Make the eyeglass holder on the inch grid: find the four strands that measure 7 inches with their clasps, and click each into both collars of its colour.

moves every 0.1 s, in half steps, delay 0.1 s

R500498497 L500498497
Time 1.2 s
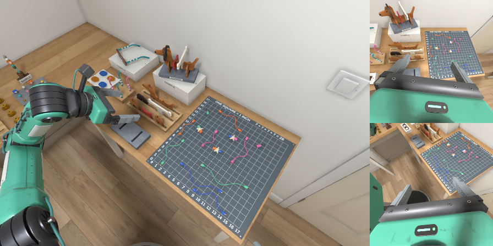C556 R525628251468566568590499543110e584658164 L454623351559565549562503422110e357653334

B504503506
B513512520
B523524539
B532534553
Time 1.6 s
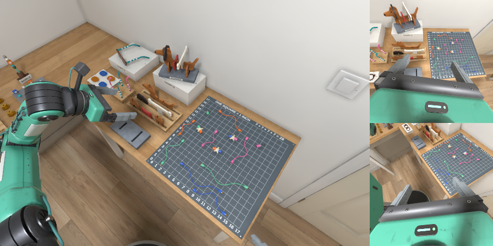C556 R524628257466566567588498547110e585658170 L449622354557564552565504424110e354653335

B535538559
B533535555
B525526543
B514514524
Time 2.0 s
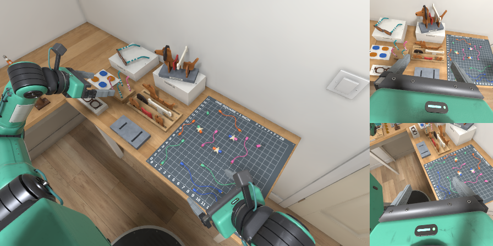C556 R513629293456567560580499560110e588658213 L424624377548565559576503435110e334653339

hold
hold
hold
hold
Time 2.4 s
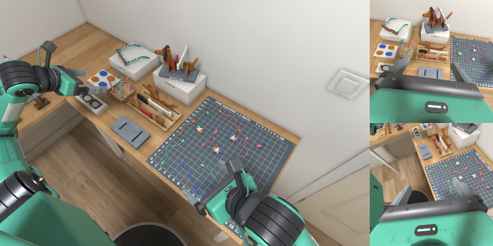C556 R512628295454566559578498562110e588657223 L421622377546564561578504437110e329652340

hold
hold
hold
hold
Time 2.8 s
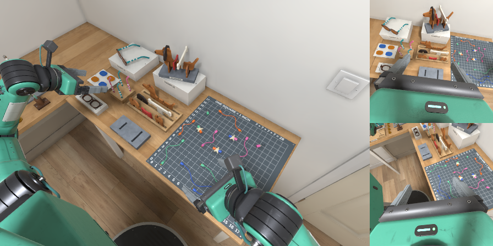C556 R511628297454567559578499562110e588657224 L420623378546565560578503437110e329653340

R504500501
R519510515496502499500
R545526536490506493500e508490488
R577544558484508491500e513478480
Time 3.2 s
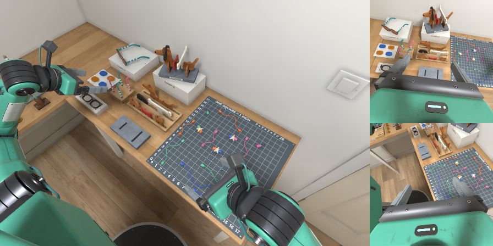C556 R514630299455568558579499561110e588658224 L420623378546565561578503437110e329653340

R608564569480512487500e516474474
R633584568477514484500e516474468
R650600556474516481500e515472465
R655602539472516483500e514474467 L500498497
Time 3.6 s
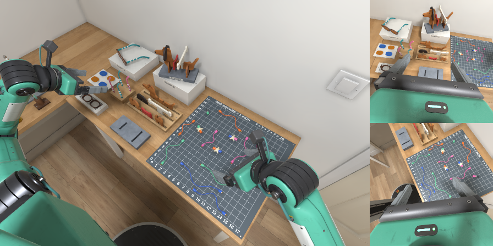C556 R537645313467580550584501555110e591653219 L420623378546565561578503437110e329653340

R642594519477514484500e512476473
R613574504482510487500e509484476
R572546495488506492500e505490486
R531518496496504496500e503494494
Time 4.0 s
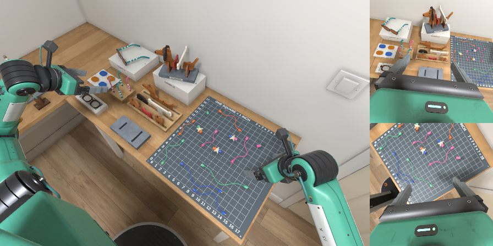C556 R564662317479590538588501548110e594648212 L421623378546565561578503437110e329653340

hold
hold
hold
hold
hold
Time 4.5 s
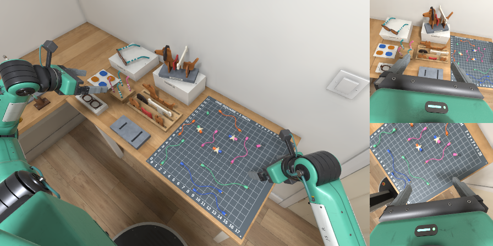C556 R566664317480590538589500546110e594648211 L420623378546565561578503437110e329653340

hold
R498496496
hold
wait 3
L503496500500500497500
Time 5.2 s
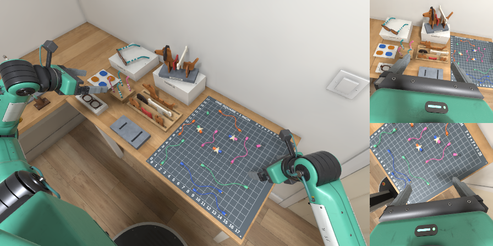C556 R566663316480590538589500546110e594648211 L420623378546565561578503437110e329653340

L507494504501498493500
L515490511502498489500
L521486516504496484500
L526480522503496479500
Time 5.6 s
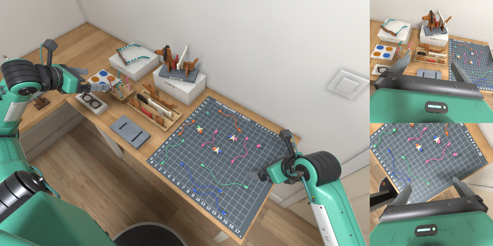C556 R566663316480590538589500546110e594648211 L423622380549561562578499438110e329653340

L531476526505496474500e512512508
L537472531506496470500e516516509
L542466534507496466500
L547460538507496460500
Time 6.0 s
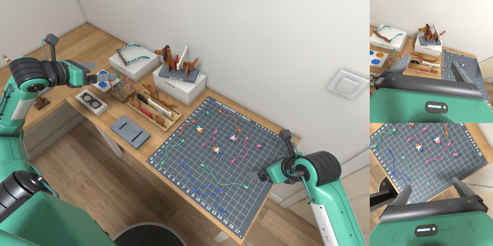C556 R566663317480590538589500546110e594648211 L430617387558549565579486440110e332655342

L550456537508498456500
L553452537509500454500
L555448534512502451500e528522514
L556444530513504450500e529518516
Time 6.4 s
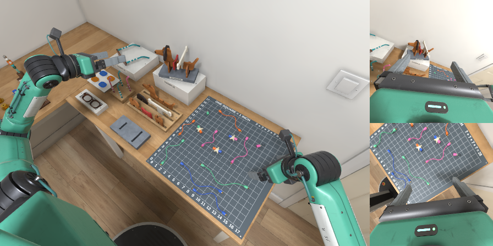C556 R566663316480590538589500546110e594647211 L440608395569526568572466440110e336658344

L560440523513508450500e532518518
L562438516513514450500e538518521
L564438504515518448500e538518521
L568442494516522450500e542516522
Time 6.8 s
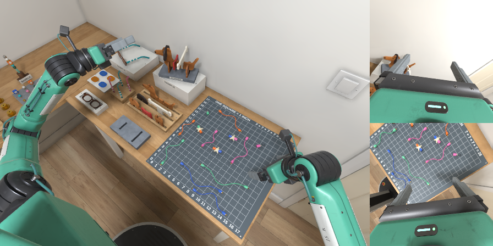C556 R566663316480590538589500546110e594647211 L453596400577493563552449431110e342661348

L576456485516526455500e545512525
L586482481514530464500e544506526
L594508475510532474500e542500528
L600528462509536484500e542496528
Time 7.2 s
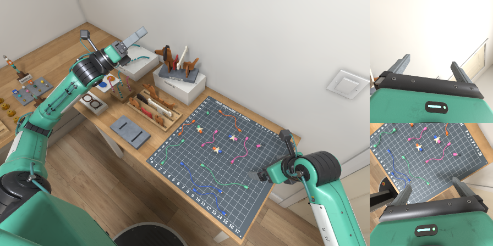C556 R566663316480590538589500546110e594648211 L469590398581465546522446419110e350663353

L598530443515540489500e541494527
L580510422528544490500e539492525
L561490398538546491500e538490524
L547492386542548498500e539490522
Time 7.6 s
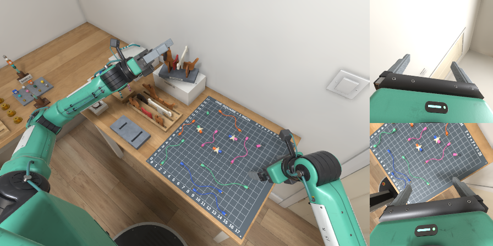C556 R566663317480590538589500546110e594647211 L488593386587453515493458410110e359662358

L547514380544548508500e539490522
L546542385543548518500e541490521
L542564395542544528500e541488521
L539584408543540539500e541486521
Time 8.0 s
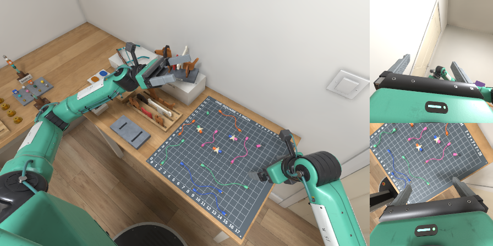C556 R566663316480590538589500546110e594647211 L498598362588462472463484408110e367661363

L532600424540534548500e539484520
L526612445539528552500e539482520
L520618464536520555500e538482518
L514620485536512558500e536482517
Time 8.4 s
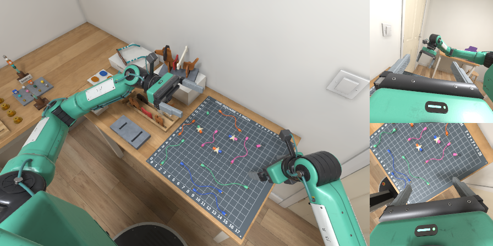C556 R566663316480590538589500546110e594647211 L505620349584503446447493416110e374658366

L504612501535506559500e535480515
L497606519534498558500e533480514
L491594530532492554500e529482513
L486582539530488550500e530484511
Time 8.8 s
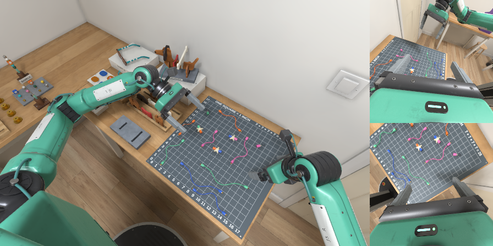C556 R566663316480590538589500546110e594647211 L506643350572548451449490415110e380654369

L484568545527486547500e530482511
L481556548526484543500e526484510
L481544545524484536500e523486508
L481534542521484530500e519488506
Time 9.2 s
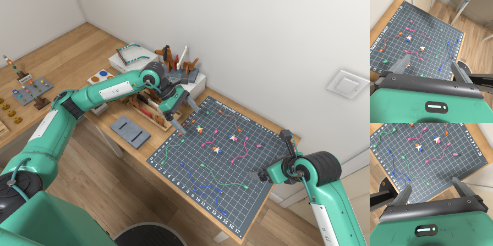C556 R566663316480590538589500546110e594647211 L502658361554579472462493408110e386650372

L482526538520484526500e517490505
L483518533516484521500e514490505
L487512526512488516500e513494504
L488508519509492511500
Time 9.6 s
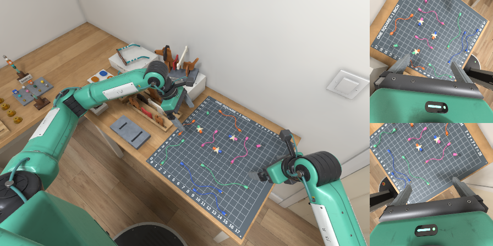C556 R566663316480590538589500546110e594647211 L499663368544589486473498404110e388648373

L493502510506496505500
L497500503503498503500
L499498499
hold
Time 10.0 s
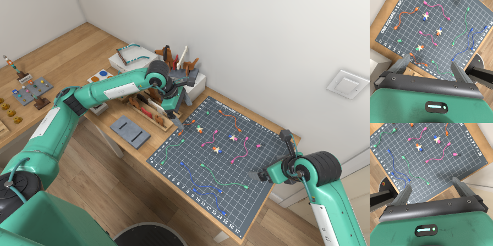C556 R566663316480590538589500546110e594647211 L498664370541591490475500403110e389647373

hold
hold
hold
L497496497
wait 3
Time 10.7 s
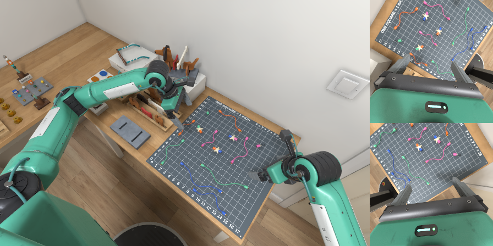C556 R566663316480590538589500546110e594647211 L498663370541591490475500403110e389647373

B503500500
B513500500
B526500500
B535500500
B536500500
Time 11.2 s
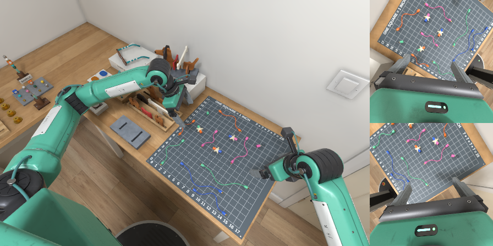C556 R568663319480590538589500546110e597647215 L500663373541591490475501403110e392647377

B528500500
B514500500
hold
L493492490
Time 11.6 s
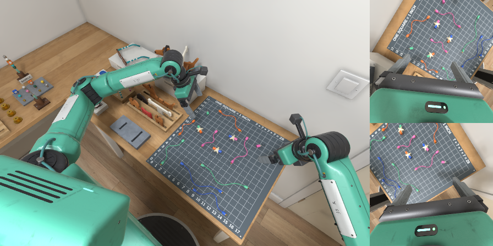C556 R577664330480591537589501546110e604647224 L509664384540591489475499403110e399647386

hold
hold
hold
hold
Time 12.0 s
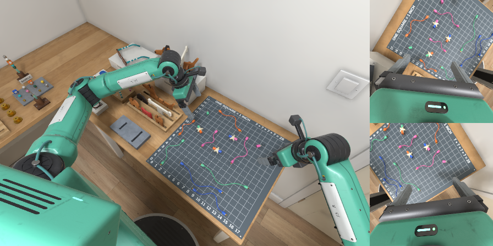C556 R576664329480590538589500546110e604648224 L508663383541591490475500403110e399647386

hold
hold
hold
hold
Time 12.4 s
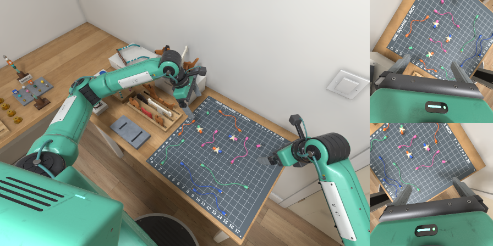C556 R576663329480590538589500546110e604647224 L508663382541591490475500403110e399647386

R500500500500498500460 L500500494500502500460
R499504501500494500460 L502502486500504497460
R499514510500486500460 L510512468498512493460
R501524520500476500460 L519522450497520489460
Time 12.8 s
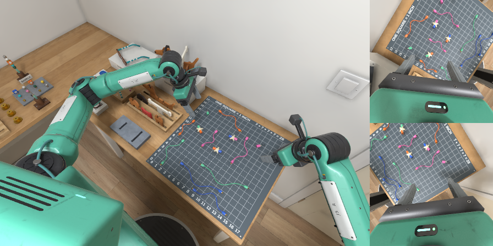C556 R576664329479590537588500548075e604648224 L508664382541590489474500403077e399647386

R501532528500468500461 L525532431495526487466
R503538532501462499500 L529536418494530486500
R503540532501460499500 L530536414492532485500
R504538531500460500500 L533536414491534483500
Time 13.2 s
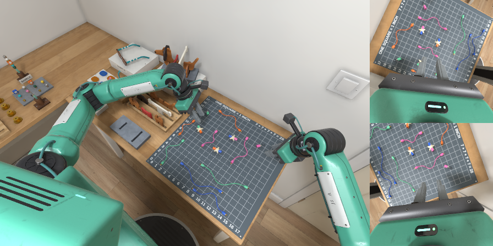C556 R576670335472591532576500566028e602650230 L513670369546586479458500409026e401654384

R503536530500460500500 L532538415491534483500
R503536530501460499500 L530538417489534485500
R503536527501460499500 L529536415488532486500
R503534527501460499500 L530536417488532486500
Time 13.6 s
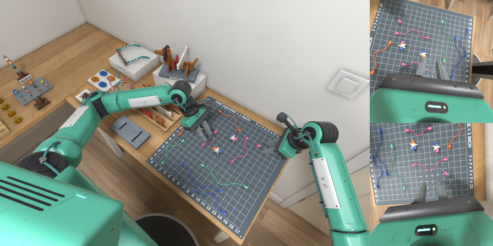C556 R577679342464591523553500585028e599652239 L520678351548579462437500422026e406663380

R504534528500460500500 L530536417487532488500
R504536528500460500500 L530538417487534488500
R503536530501460499500 L530538417485534489500
R503536530501460499500 L530538417485532489500
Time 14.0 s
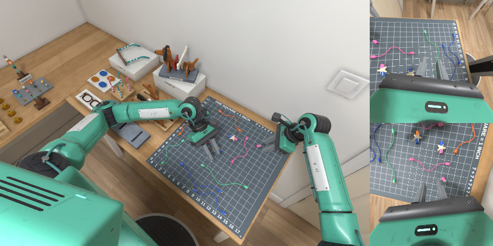C556 R579688348458590510523500597028e594652253 L528687332542570442419501442026e417675374

R504538531501460499500 L532536418486532492500
R506540529501460499500 L531536419486532492500
R505534527501466499500 L527532429487528493500
R502526521500472500500 L520526443488522495500
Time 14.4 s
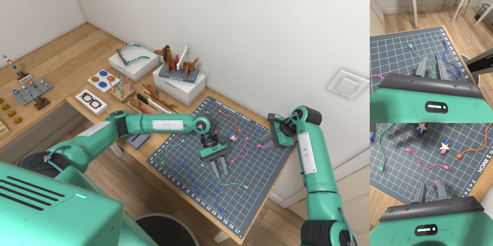C556 R580696355458591498494499600028e587651265 L535696316530560426407500462026e429682367

R501516514501484499500 L511512464494514497500
R500506506501492499500 L503506481
hold
L499500499499500499500
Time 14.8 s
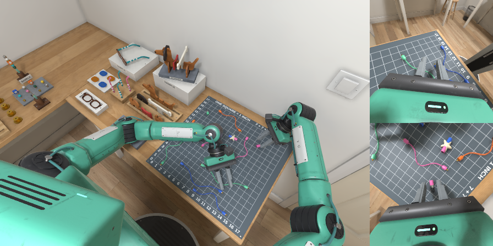C556 R580699358458591494484499599028e585650270 L537698309525557422405501470026e433684364

hold
hold
hold
R497502497
R497508497
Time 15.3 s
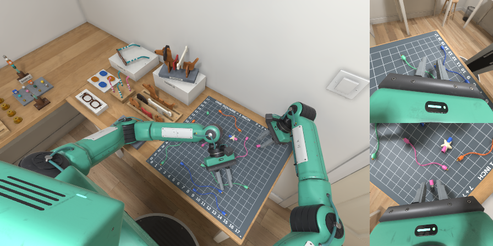C556 R580699358458591494484499599028e585650270 L537699309525556421405501470026e433684364

R497520497499500499500
R500528497
R499526499499502499500
R499520499
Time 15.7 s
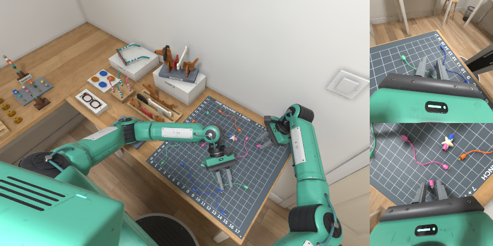C556 R580703358459591493484500599028e584652270 L537699309525556421405501470026e433684364

R497510497
hold
hold
hold
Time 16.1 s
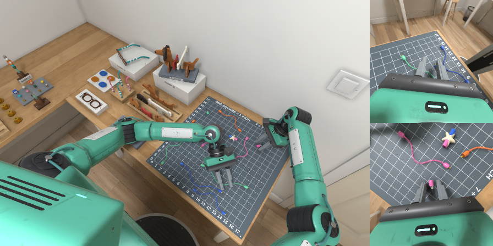C556 R580706358459591493485500599028e583653270 L537699309525556421405501470026e433684364

R499498499500500500472
hold
hold
hold
